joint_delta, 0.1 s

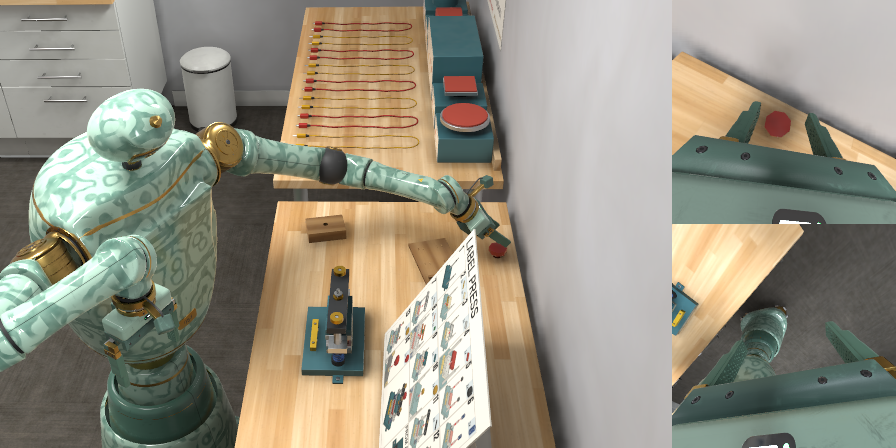R joints 126 64 -85 124 -115 137 -167, 360 -278 1143, 0 0 -100, 0 -100 0, 110. L joints 48 55 -31 60 44 -62 -114, 602 660 873, 51 51 -70, 72 -69 2, 63. Torso joints 299. Base. Camera 1171 -887 2147, -45 65 -61, 84 55 -3

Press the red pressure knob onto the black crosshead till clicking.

L500499499501499500502500 B500500500
